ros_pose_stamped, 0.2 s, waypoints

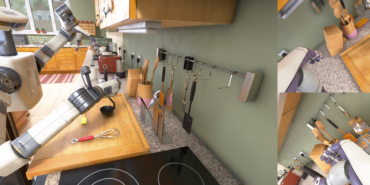R 518 -228 233, 0 100 0, 100 0 0, 39, tips 15 20 125, 21 73 125, 4 74 125, -12 74 122, -27 77 109. L 419 99 339, 0 0 -100, -100 0 0, 96, tips 15 12 123, 21 -106 124, 4 -106 125, -13 -107 122, -28 -104 102. Base. Camera 466 -912 439, 27 89 -37, 96 -28 3
right_pose: {position: {x: 0.5180, y: -0.2278, z: 0.2327}, orientation: {x: -0.500, y: -0.501, z: -0.499, w: 0.499}}
right_gripper: {position: 0.0391}
right_thumb: {thumb_x: 0.0151, thumb_y: 0.0196, thumb_z: 0.1245}
right_index: {index_x: 0.0210, index_y: 0.0734, index_z: 0.1253}
right_middle: {middle_x: 0.0041, middle_y: 0.0740, middle_z: 0.1248}
right_ring: {ring_x: -0.0124, ring_y: 0.0741, ring_z: 0.1218}
right_little: {little_x: -0.0274, little_y: 0.0768, little_z: 0.1093}
left_pose: {position: {x: 0.4194, y: 0.0995, z: 0.3386}, orientation: {x: 0.707, y: -0.707, z: 0.000, w: 0.000}}
left_gripper: {position: 0.0960}
left_thumb: {thumb_x: 0.0150, thumb_y: 0.0120, thumb_z: 0.1231}
left_index: {index_x: 0.0211, index_y: -0.1057, index_z: 0.1242}
left_middle: {middle_x: 0.0040, middle_y: -0.1062, middle_z: 0.1253}
left_ring: {ring_x: -0.0126, ring_y: -0.1069, ring_z: 0.1215}
left_little: {little_x: -0.0282, little_y: -0.1044, little_z: 0.1022}
base: {forward: 0.0000, left: 0.0000, turn_left: 0.000}

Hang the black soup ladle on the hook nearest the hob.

right_pose: {position: {x: 0.5178, y: -0.1980, z: 0.2327}, orientation: {x: -0.501, y: -0.501, z: -0.499, w: 0.499}}
right_gripper: {position: 0.0313}
right_thumb: {thumb_x: 0.0151, thumb_y: 0.0234, thumb_z: 0.1245}
right_index: {index_x: 0.0210, index_y: 0.0684, index_z: 0.1253}
right_middle: {middle_x: 0.0041, middle_y: 0.0700, middle_z: 0.1248}
right_ring: {ring_x: -0.0124, ring_y: 0.0691, ring_z: 0.1218}
right_little: {little_x: -0.0274, little_y: 0.0736, little_z: 0.1093}
left_pose: {position: {x: 0.4197, y: 0.0993, z: 0.3387}, orientation: {x: 0.707, y: -0.707, z: 0.000, w: 0.000}}
